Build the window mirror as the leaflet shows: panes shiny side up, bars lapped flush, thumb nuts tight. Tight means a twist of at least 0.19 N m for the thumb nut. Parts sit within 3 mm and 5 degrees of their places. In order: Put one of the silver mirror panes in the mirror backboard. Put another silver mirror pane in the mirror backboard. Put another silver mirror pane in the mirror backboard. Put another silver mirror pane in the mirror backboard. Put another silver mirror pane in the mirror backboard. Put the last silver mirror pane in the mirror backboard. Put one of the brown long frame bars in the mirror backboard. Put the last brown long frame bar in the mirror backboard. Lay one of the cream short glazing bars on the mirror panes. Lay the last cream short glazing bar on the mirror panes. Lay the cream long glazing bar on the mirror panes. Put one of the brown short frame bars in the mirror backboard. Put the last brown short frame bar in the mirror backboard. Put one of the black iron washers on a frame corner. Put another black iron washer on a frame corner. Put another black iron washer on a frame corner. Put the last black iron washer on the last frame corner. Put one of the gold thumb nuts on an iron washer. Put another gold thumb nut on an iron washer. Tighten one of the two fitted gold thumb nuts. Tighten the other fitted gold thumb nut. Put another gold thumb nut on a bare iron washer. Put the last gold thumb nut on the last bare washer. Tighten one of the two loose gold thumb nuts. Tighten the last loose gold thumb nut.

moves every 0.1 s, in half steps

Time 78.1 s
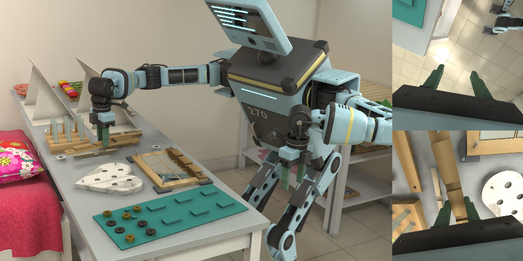C520 R422661658500600499564500423031e459615726 L581662578500600501576499565062e657612567

R568492461500436500500
R574500456500436500500
R576500456500434500500
R576500458500434500500
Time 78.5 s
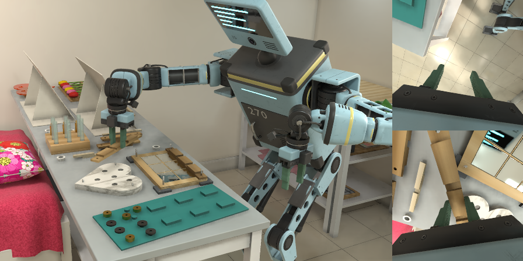C520 R436660650499600499591500458031e459615723 L581662578500600501576499565062e657612567

R576500458500436500500e505492473
R574500458500436500500e507492469
R574498456500436500500
R570502458500438500500
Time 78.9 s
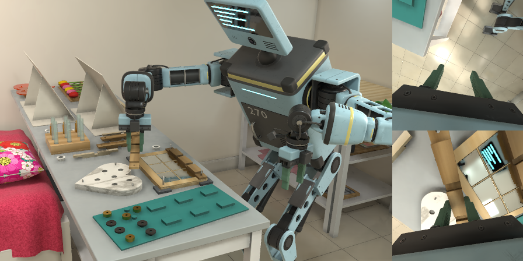C520 R455660639499600499599501513031e461614716 L581662578500600501576499565062e657612567

R564506463500444500500
R545516473500462500500
R525524485500480500500
R510518495500492498500
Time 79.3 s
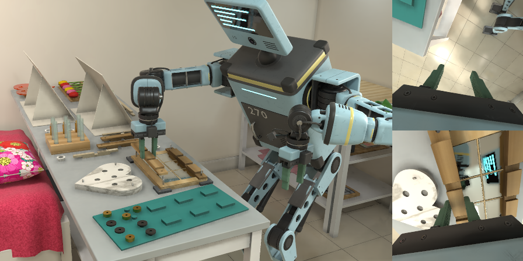C520 R465664633499600499590502543031e463616711 L581662578500600501576499565062e657612567

hold
hold
hold
R500502500
R500506500498500500500
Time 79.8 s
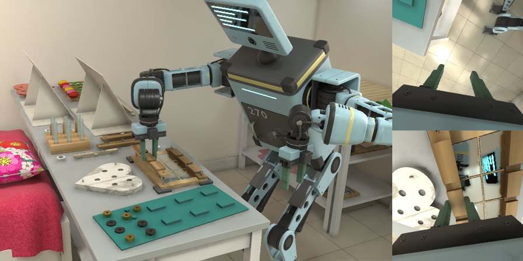C520 R465665633499600499590501544031e463616710 L581662578500600501576499565062e657612567

R500510500
R498510500
R500510498
R500510500
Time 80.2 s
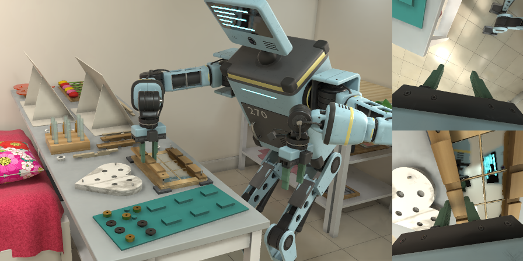C520 R465667633499600498590501544031e463618711 L581662578500600501576499565062e657612567

R500510500
R500510500
R500510500
R500510500
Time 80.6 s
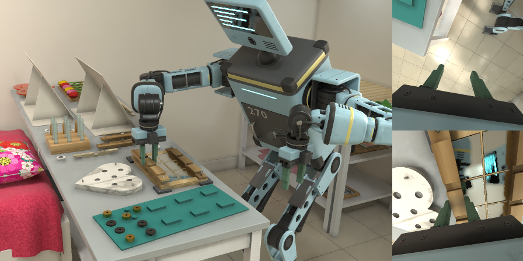C520 R465669633499600499590501544031e463619711 L581662578500600501576499565062e657612567

R500510500
R500510500
R500510500
R500510500
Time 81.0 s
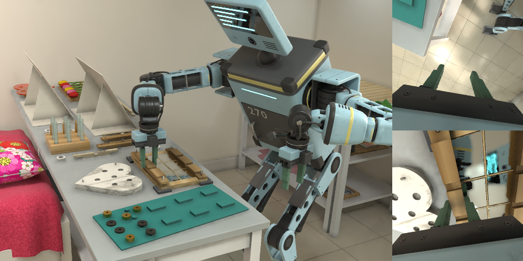C520 R465671633499600498590501544031e463620711 L581662578500600501576499565062e657612567

R500510500
R500510500
R500508500
hold
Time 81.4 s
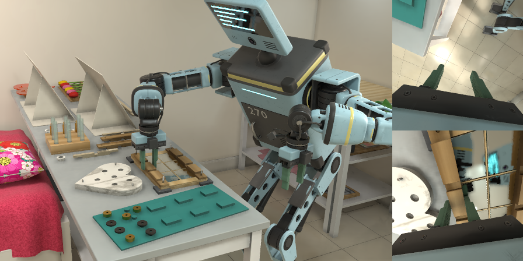C520 R465673633499600499590501544031e463621711 L581662578500600501576500565062e657612567

hold
R500502500498502500515
R500502500498502500509
hold
hold
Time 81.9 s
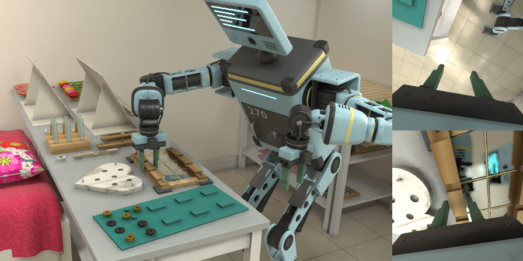C520 R465674633499600498590502543040e463621711 L581662578500600501576499565062e657612567

hold
hold
hold
R500482500
R500462502500496500481
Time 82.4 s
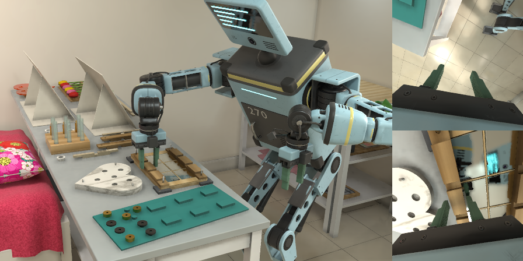C520 R465671633499600498590502543040e463620711 L581662578500600501576499565062e657612567

R497448510502486504500
R491448527503474508500
R482464562503464512500
R472486597505458514500
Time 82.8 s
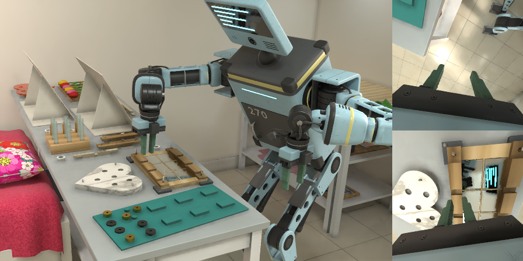C520 R463662643492600499578507562021e460615717 L581662578500600501576499565062e657612567

R468498614505454514500
R468500614505452514500
R470500614507452513500
R470500614507452513500
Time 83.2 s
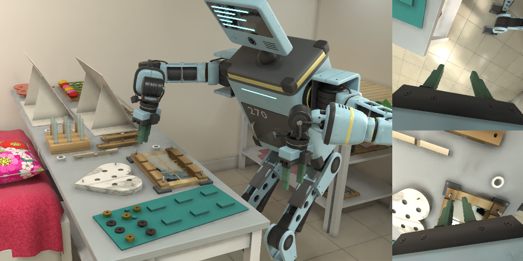C520 R456662668481598499549510586021e458614742 L581662578500600501576499565062e657612567

R470500612505454514500e517488619
R470500612505454514500
R470500612507452513500
R470502612507452513500
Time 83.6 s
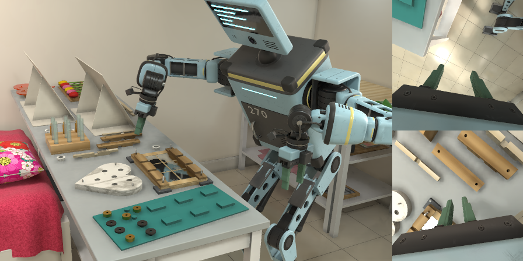C520 R449662693472596495514510599021e464612770 L581662578500600501576499565062e657611567

R469500610505454514500
R471498610505454514500
R471498608505454514500
R473498603505456514500e588492595
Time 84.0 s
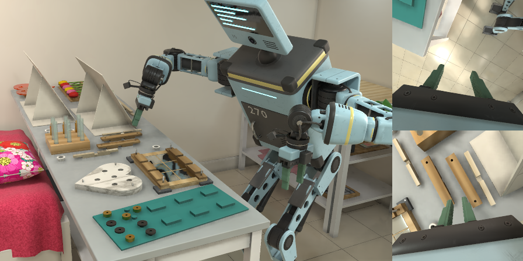C520 R442662717465593487479506597021e481610796 L581662578500600501576500565062e657611567

R477500589505462512500e580498574
R481500570505470510500
R487500548503478508500
R491500531502486504500
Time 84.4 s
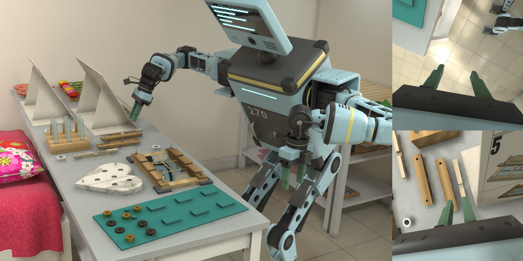C520 R439662731462591482458501591021e496609809 L581662578500600501576500565062e657612567

R496500517
hold
hold
hold
R492530501
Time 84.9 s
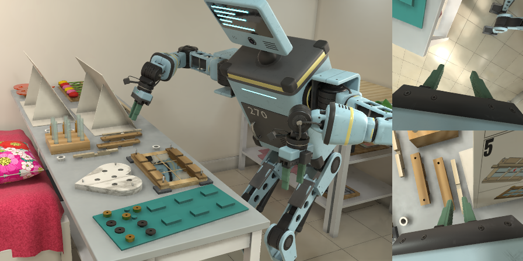C520 R438663732462591482457501590021e498609810 L581662578500600501576500565062e657612567

R486558503500500502500
R488560503
R494548503
R498536502
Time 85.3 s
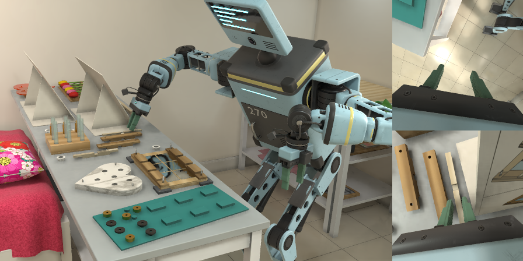C520 R436674733462591482457500590021e496609808 L581662578500600501576499565062e657612567

R500526500
R502514500
hold
hold
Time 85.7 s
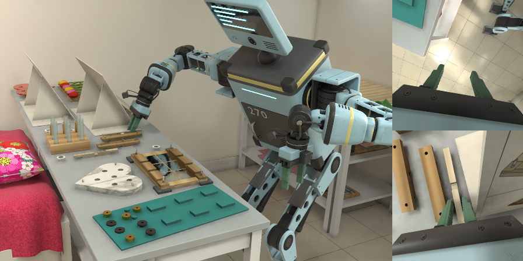C520 R436677733462591482457500590021e495609808 L581662578500600501576499565062e657612567

R500498500500500500479
hold
hold
hold
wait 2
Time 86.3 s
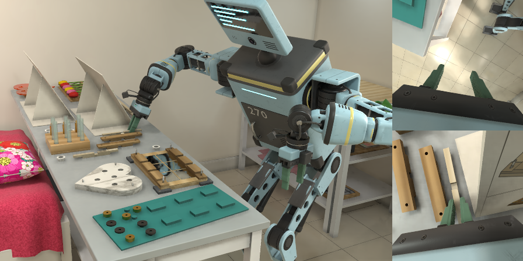C520 R436677733462591482457500590013e495609808 L581662578500600501576499565062e657612567

R498484500
R498464500
R500444500e511506509
R504434496
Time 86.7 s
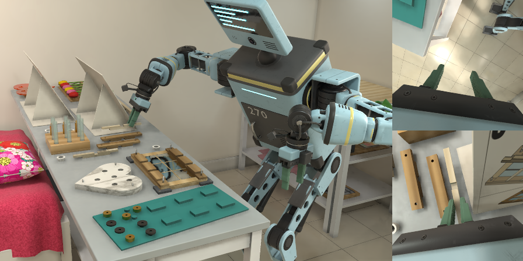C520 R436668733462590482457500590013e497609809 L581662578500600501576499565062e657612567

R517440472
R534454444
R548474421
R557492408500498500500
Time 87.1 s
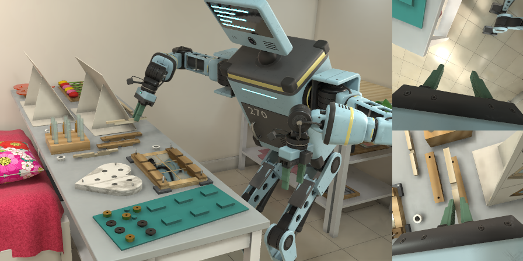C520 R445659719462591482457500590013e490609805 L581662578500600501576499565062e657612567

R560502401
R560502401
R560500401
R562500403e426504393
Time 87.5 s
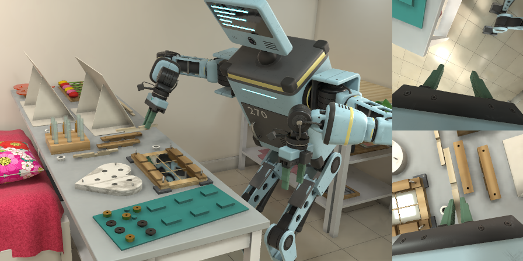C520 R458660698462591482457500590013e474612788 L581662578500600501576499565062e657612567

R562500401
R560500401498498500500
R562502403
R560500403e467502363
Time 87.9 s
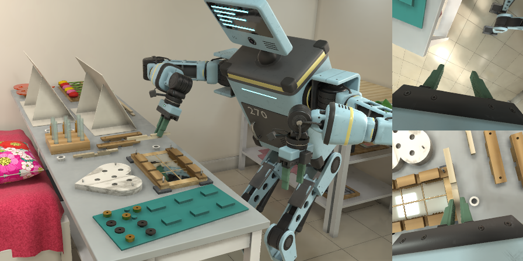C520 R472660676462590481456500590013e460613760 L581662578500600501576499565062e657612567

R560500403e479498361
R558502405500498498500
R552510420
R540520438
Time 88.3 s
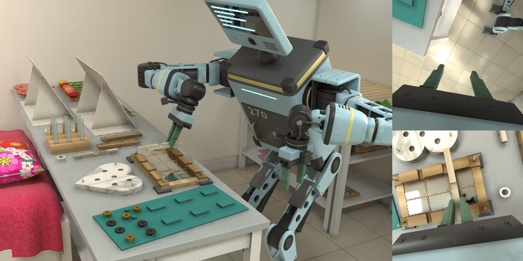C520 R483661657462591481456500590013e458614731 L581662578500600501576499565062e657612567

R522532463
R509536487
R502526500
hold
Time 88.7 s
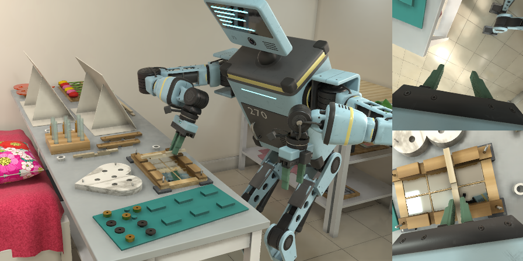C520 R485667654462591481455500589013e459618725 L581662578500600501576499565062e657612567

R500500500
hold
hold
R498502500500502502500
R496506500500502504500
